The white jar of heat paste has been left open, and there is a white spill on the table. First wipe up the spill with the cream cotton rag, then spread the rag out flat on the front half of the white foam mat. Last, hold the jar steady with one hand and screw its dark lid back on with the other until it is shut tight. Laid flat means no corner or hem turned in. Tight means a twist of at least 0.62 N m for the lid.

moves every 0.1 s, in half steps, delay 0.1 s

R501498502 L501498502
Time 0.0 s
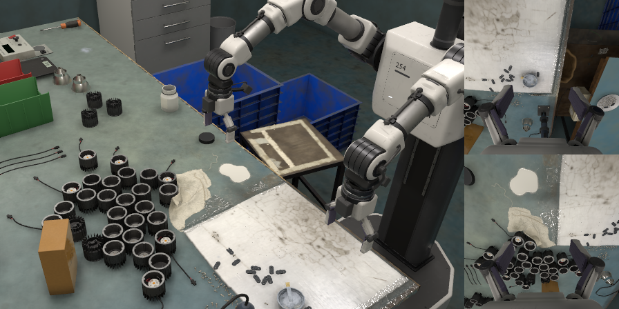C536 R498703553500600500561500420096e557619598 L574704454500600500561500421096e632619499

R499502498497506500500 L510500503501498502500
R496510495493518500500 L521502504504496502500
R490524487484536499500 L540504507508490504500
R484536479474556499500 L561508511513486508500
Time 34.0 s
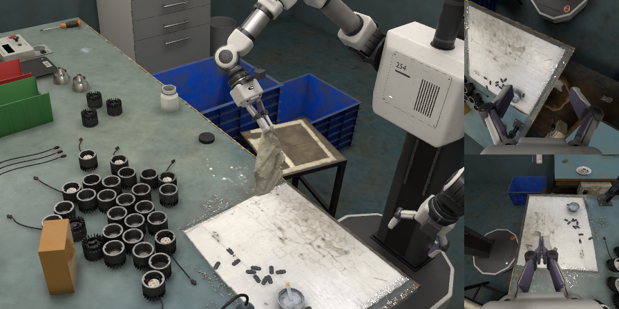C536 R531690544553562442426501433002e555610614 L613711460479594527581532451096e674607480

hold
hold
hold
hold
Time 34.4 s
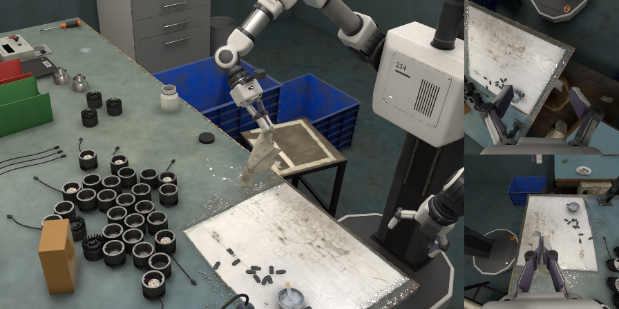C536 R531690544553562442426501433002e555610614 L613711460479594527581532451096e674607480

hold
hold
hold
hold
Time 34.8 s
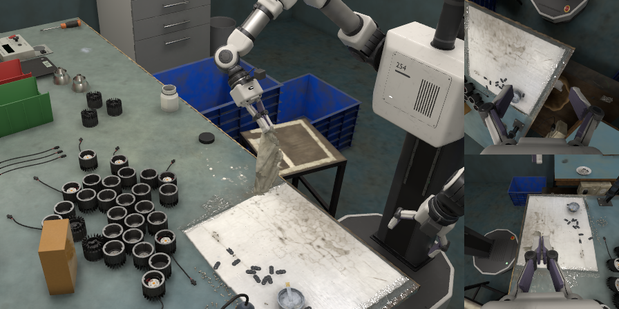C536 R531690544553562442426501433002e555610614 L613711460479594527581532451096e674607480

hold
hold
hold
hold
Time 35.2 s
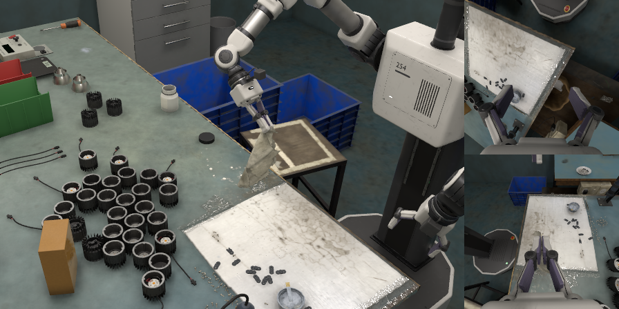C536 R531690544553562442426501433002e555610614 L613711460479594527581532451096e674607480

hold
hold
hold
hold
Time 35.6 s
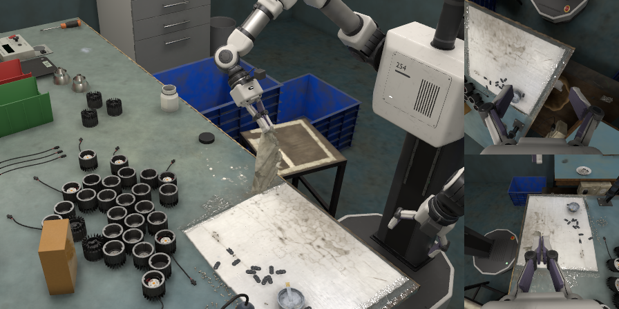C536 R531690544553562442426501433002e555610614 L613711460479594527581532451096e674607480

hold
R493498510
R484498522
R471500537501498502500
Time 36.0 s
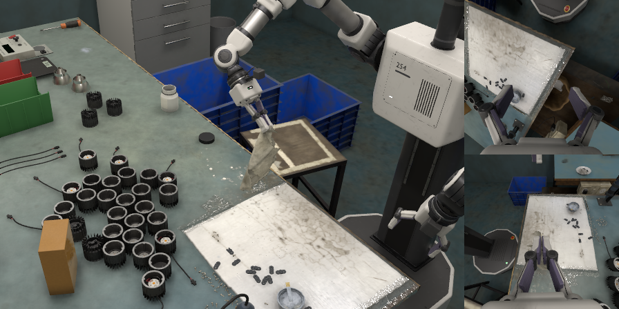C536 R529690546553562442426500433002e553610615 L614711460479594527581532451096e674607480

R457500553502498503500
R445500567504500505500
R438500577505500504500
R435500580506500505500
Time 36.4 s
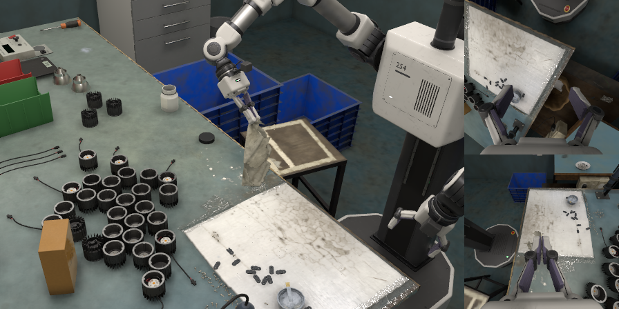C536 R519690559552564444426500432002e547613626 L613711460479594527581532451096e674607480

R435502580506500505500
R435502580506500505500
R435500580506500505500
R435500577506498505500
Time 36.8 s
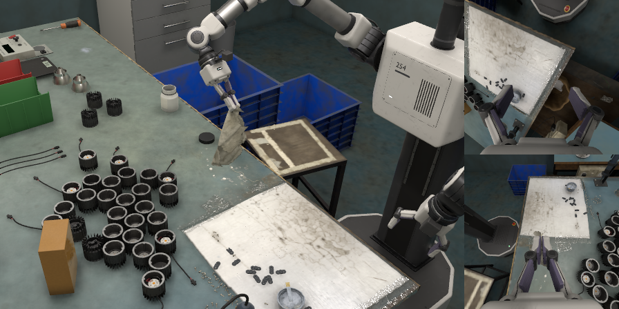C536 R504691576550568446426501433002e541619637 L613711461479594527581532451096e674607480

R438502574505498506500
R443504571504500505500
R450506566
R455506559
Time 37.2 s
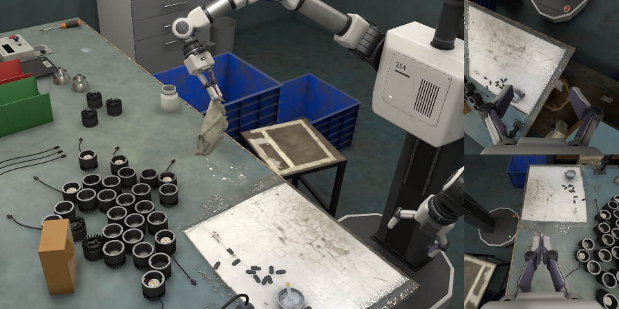C536 R492692591548570447426500433002e536626644 L613711461479594527581532451096e674607480

R461510555
R470514543
R480520530501500502500
R492530513
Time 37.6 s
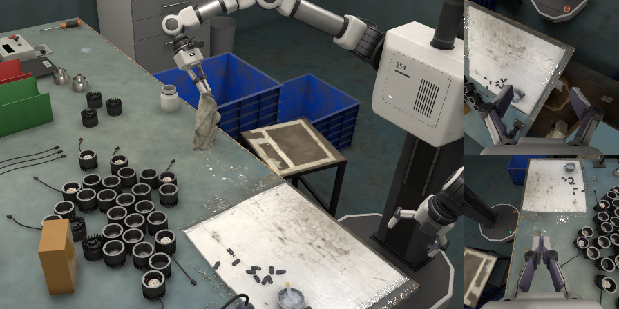C536 R485695600548570448426500433002e532634646 L613711461479594527581532451096e674607480

R504536499
R515542486
R523546475
R529550465
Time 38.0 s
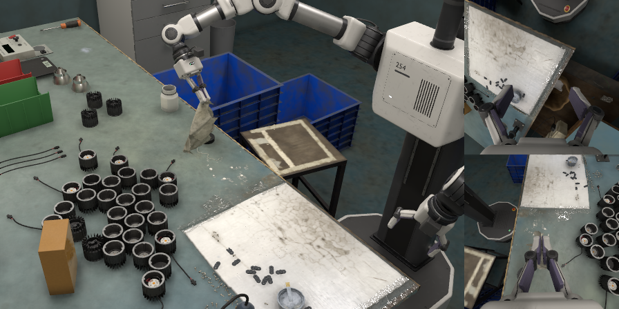C536 R486704598548570448426500432002e531636645 L613710461479594527581532451096e674607480

R533552460
R535552461
R535552461
R535552461
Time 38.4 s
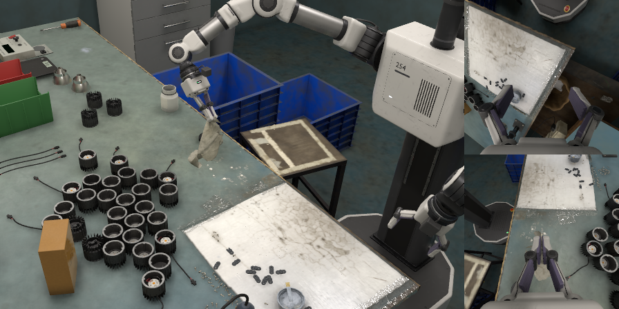C536 R493716589548571448426500432002e531637640 L613711461479594527581532451096e674607480

R534552462
R533552460
R533554460
R532552463501500502500
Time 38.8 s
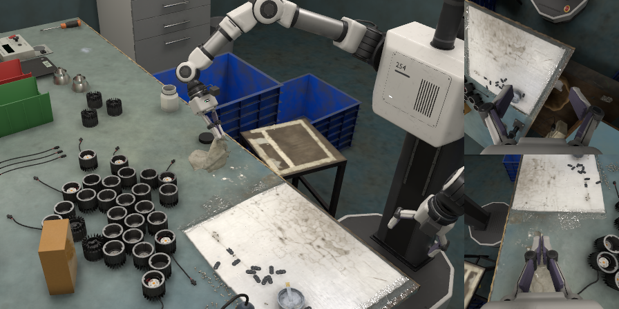C536 R500729579548571448426501432002e531640632 L613711461479594527581532451096e674607480

R531550464
R529548465504500505500
R529548468505500506500
R527546469506500508500
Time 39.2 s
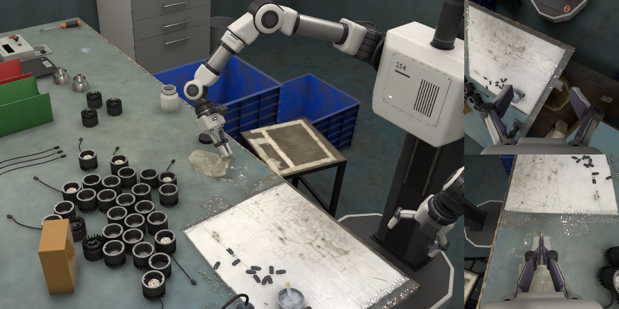C536 R505738573546573450427501432002e531643624 L613711461479594527581532451096e674607480

R527546472508500507500
R524544472509500508500
R524542472509500508500
R523540475507500510500
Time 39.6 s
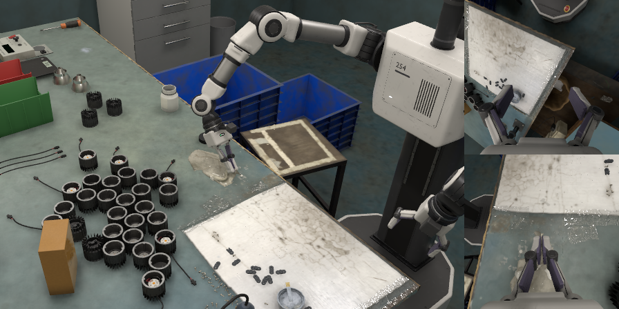C536 R510748566543579455427501432002e533646615 L613711461479594527581532451096e674607480

R521534479506502508500
R515524486504502505500
R508514491502500503500
R505506496
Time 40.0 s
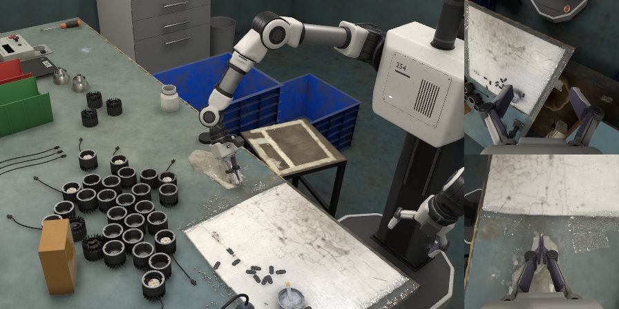C536 R513754562539582458426500432002e535648610 L613711460479594527581532451096e674607480

hold
hold
hold
hold
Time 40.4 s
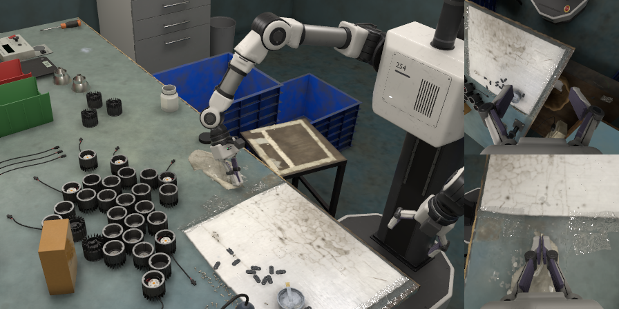C536 R514755562539582458426500432002e535648610 L613711461479594527581532451096e674607480

hold
R501494504
R499486508
R494474515
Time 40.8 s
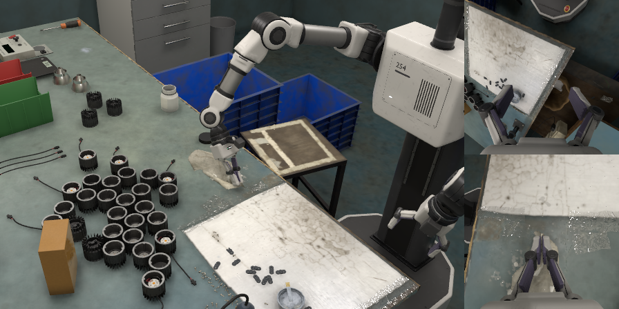C536 R513753563539582458426500432002e535647611 L613711460479594527581532451096e674607480

R490464523
R486454531
R484446535
R483442538
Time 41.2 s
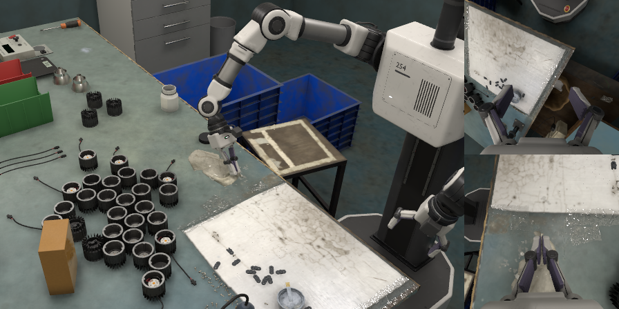C536 R510745568539582457426500433002e534640618 L613711461479594527581532451096e674607480

R485442539499500498500
R486444541498500497500
R485444544495498494500
R488444547493498490500
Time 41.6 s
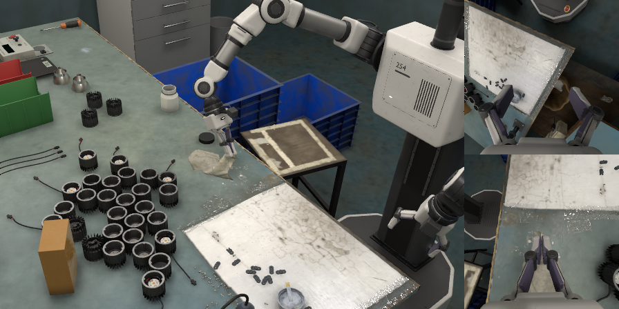C536 R507733577540580455426500433002e534633628 L613711461479594527581532451096e674607480

R489448546493500490500
R495466529495500494500
R500486513
hold
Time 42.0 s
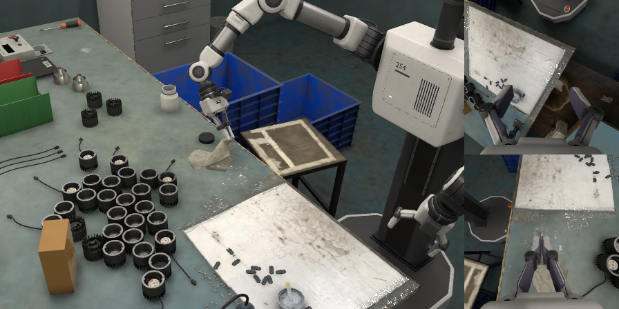C536 R505726583544576453426501433002e534631636 L613710461479594527581532451096e674607480

R502498499
hold
hold
hold
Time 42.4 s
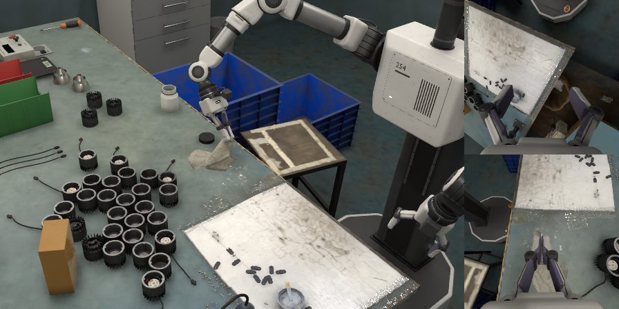C536 R505726583544576453426501433002e534631636 L613711461479594527581532451096e674607480

R503496500
hold
R503498500
hold
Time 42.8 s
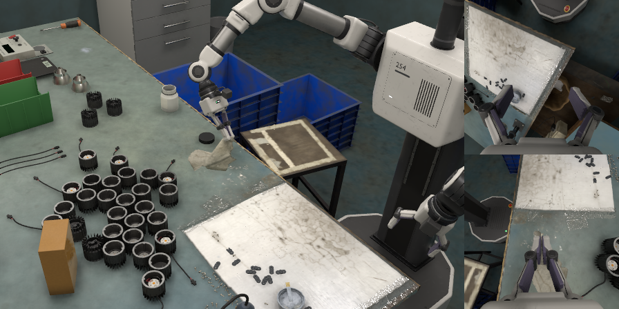C536 R505725583544576453426501433002e534631636 L613711461479594527581532451096e674607480

hold
hold
R500480520495500496500
R499464536492500493500
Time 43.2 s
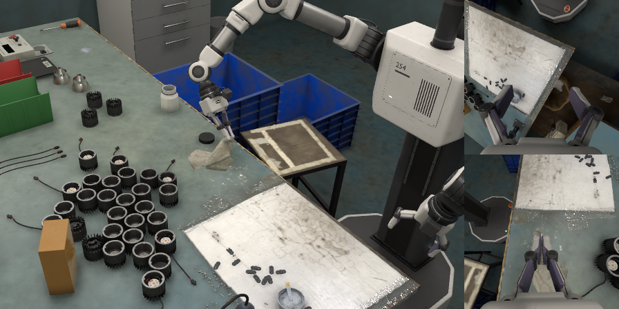C536 R505723585545575451426500433002e534631638 L613711460479594527581532451096e674607480

R509468536491498492500
R523486520494498495500
R538510504498500497500
R550528493
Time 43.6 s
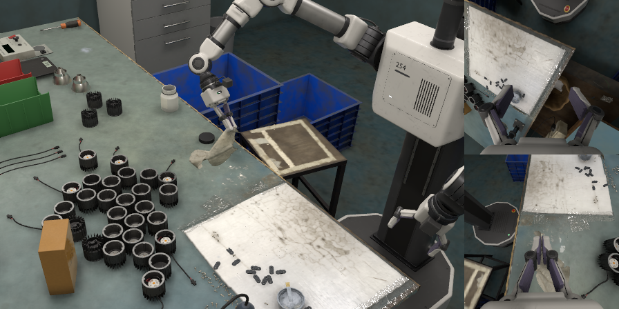C536 R509722589548571448426500432002e534629645 L613710461479594527581532451096e674607480

R552538486
R549544483502500503500
R544546479504500505500
R540548477505500506500
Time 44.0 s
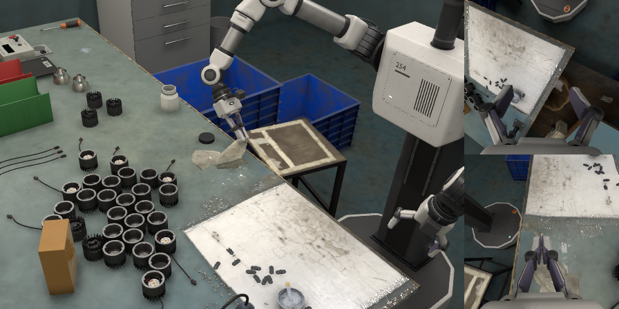C536 R519731585547573450426500432002e534629641 L613711461479594527581532451096e674607480

R538552474506500505500
R534552472508500507500
R534552472506500508500
R534550472506500508500
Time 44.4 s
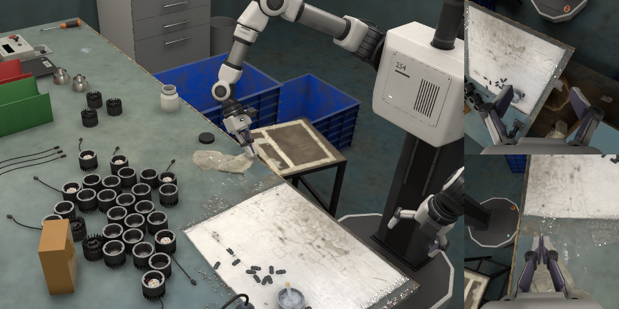C536 R526742579544577454427501432002e535632629 L613711461479594527581532451096e674607480

R532550473506500508500
R530546477506500505500
R524536482504502505500
R518526487504500505500
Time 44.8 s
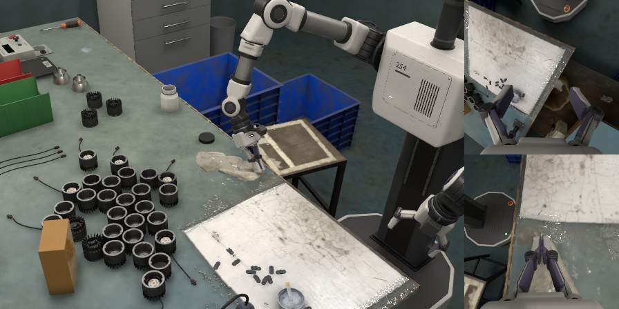C536 R532752573540581457426501432002e536636618 L613711460479594527581532451096e674607480

R512516493502500503500
R506506498
hold
hold
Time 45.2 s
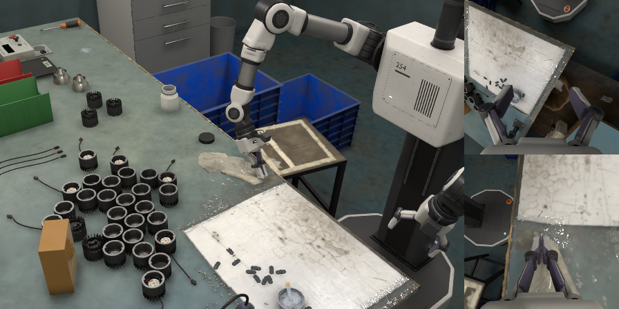C536 R534755572539582458426501432002e536637615 L613711460479594527581532451096e674607480

hold
hold
R501496502
R498494504
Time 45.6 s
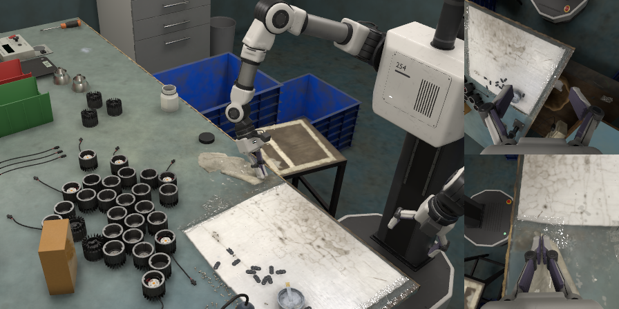C536 R534754572539582458426501432002e536637615 L613711460479594527581532451096e674607480

R493484508
R488474514
R481462522
R474452525
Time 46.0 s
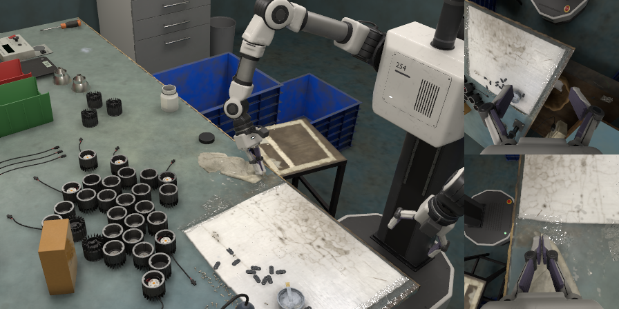C536 R531749574539582458426500433002e536634620 L613711460479594527581532451096e674607480

R471446527
R471444527
R469444529
R469444529
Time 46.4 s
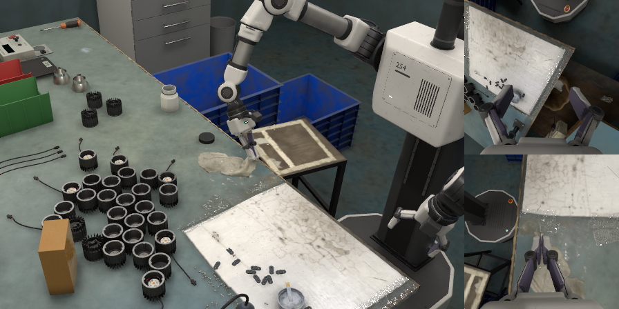C536 R524738580539582458426500433002e537627631 L613711461479594527581532451096e674607480

R467442530499500498500
R466444531498500497500
R463444533496498495500
R460444533492498493500
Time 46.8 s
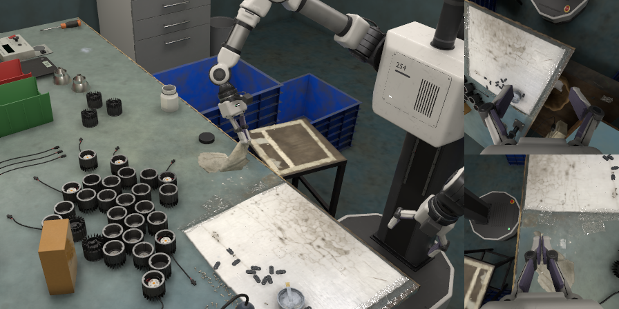C536 R517726587540580456426500433002e537624642 L613711461479594527581532451096e674607480

R458442534491500492500
R458442537491500492500
R458442534491498492500
R460440530491498492500
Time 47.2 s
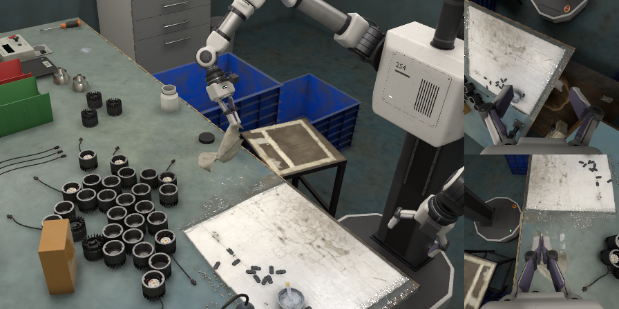C536 R508714594545574451426500432002e537624652 L613711461479594527581532451096e674607480

R465436524494500492500
R469432519496500495500
R477430510498500497500
R484430499
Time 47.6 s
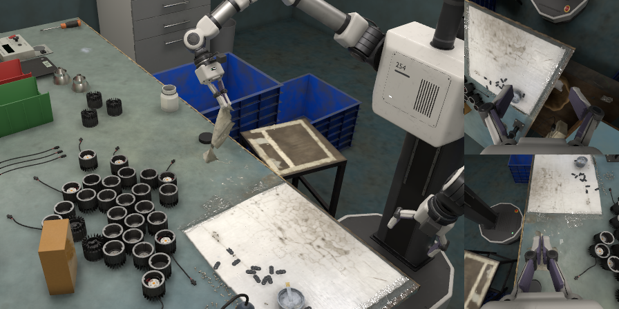C536 R501701598548571448426500433002e538624655 L613711461479594527581532451096e674607480

R498440484499498498500
R510454467498498497500
R527470447
R540484434496500498500
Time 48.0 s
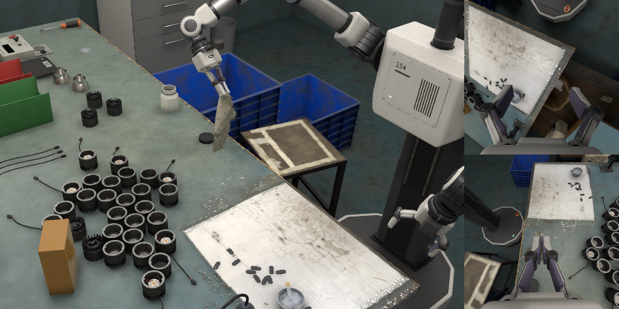C536 R503691590549570448427501432002e540619650 L613711461479594527581532451096e674607480

R550492427495502496500
R552496423495502496500
R552498423495500496500
R554498422495500496500
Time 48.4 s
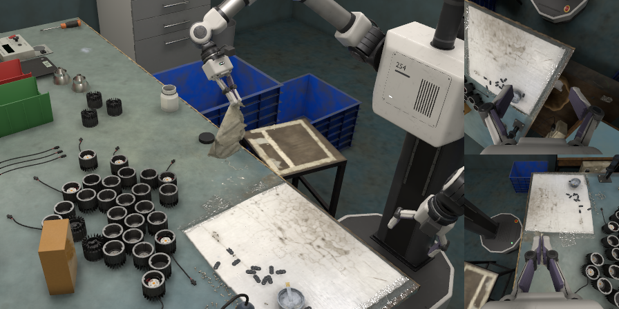C536 R513690573551567446427501432002e544614639 L613711461479594527581532451096e674607480

R554498422495500496500
R552496423495500496500
R552498423494500495500
R550498424494502495500
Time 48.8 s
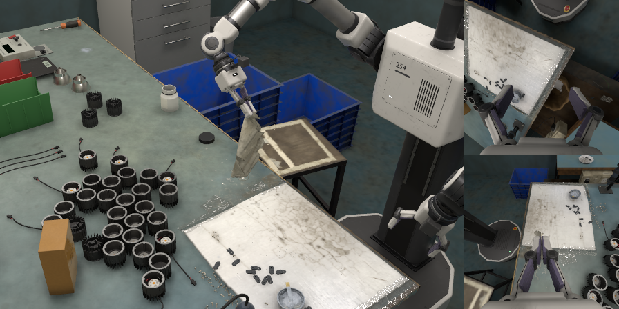C536 R522690558552565445427501432002e549611626 L613711461479594527581532451096e674607480

R545498431495502496500
R538498444
R524498469496500498500
R510498490
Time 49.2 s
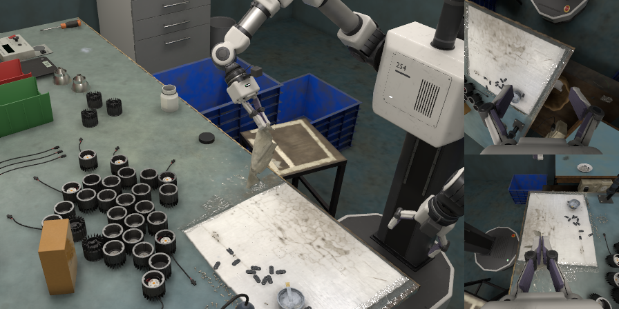C536 R530690546553563443427501432002e554610615 L614711460479594527581532451096e674607480

hold
hold
hold
hold
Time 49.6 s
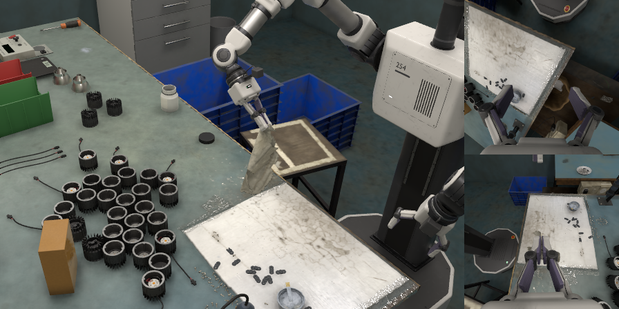C536 R530690546553562442426501432002e553610615 L613711460479594527581532451096e674607480

hold
R508498494
R510498487
R510498490
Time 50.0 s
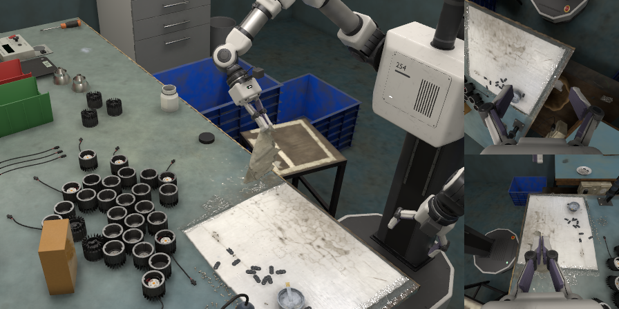C536 R531690545553562443426501432002e554610614 L613711461479594527581532451096e674607480

hold
hold
hold
hold
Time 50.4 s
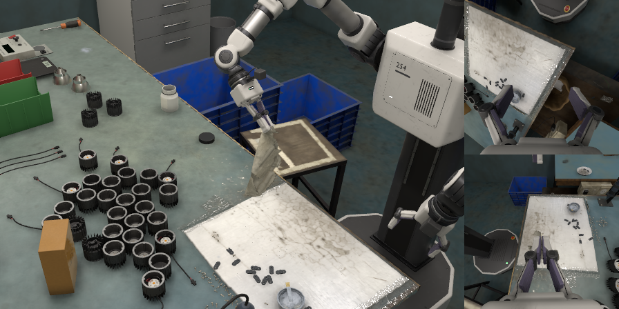C536 R531690544553562443426501432002e555610613 L613711460479594527581532451096e674607480

hold
R500500503
hold
hold
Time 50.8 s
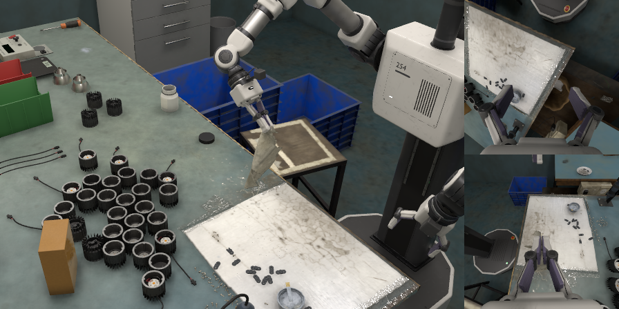C536 R531690544553562443426501432002e554610613 L613711460479594527581532451096e674607480

hold
hold
hold
hold
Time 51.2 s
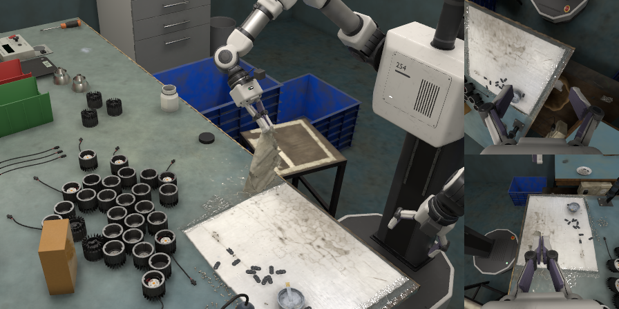C536 R531690544553562443426501432002e554610613 L613711460479594527581532451096e674607480

hold
hold
R508498494496500498500
R517498482494500495500
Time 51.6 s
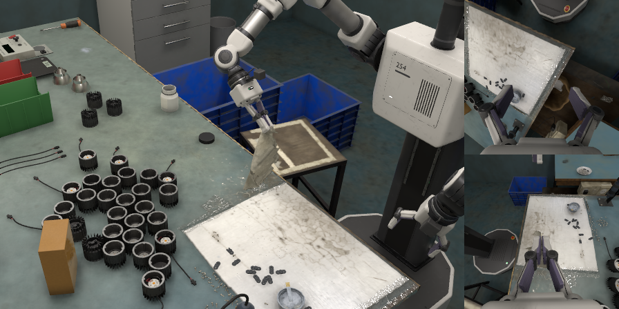C536 R532690543554560442426500432002e555610613 L613711461479594527581532451096e674607480

R531498464491500492500
R541496449486500488500
R553494434482500483500
R560494427479500483500
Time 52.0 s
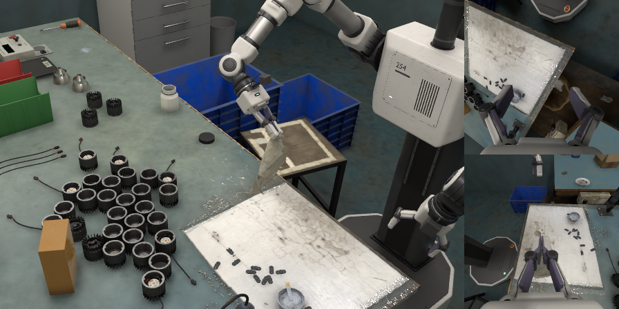C536 R539690533559552437427501432002e557612605 L613711460479594527581532451096e674607480

R563496424479500483500
R560498427481502485500
R556500432484502485500
R553502437486500488500
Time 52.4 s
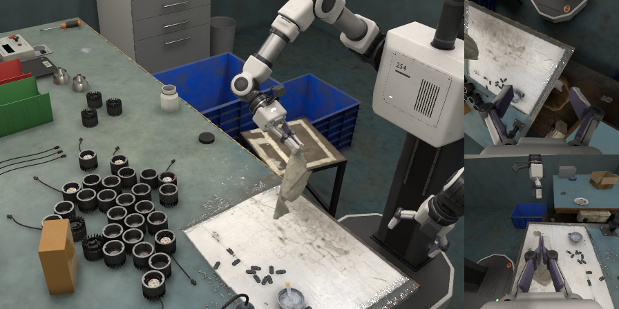C536 R552690517563537432426500432002e564617591 L613711460479594527581532451096e674607480

R551504438487500490500
R550506440490500490500
R551508441491502492500
R548508444491502492500
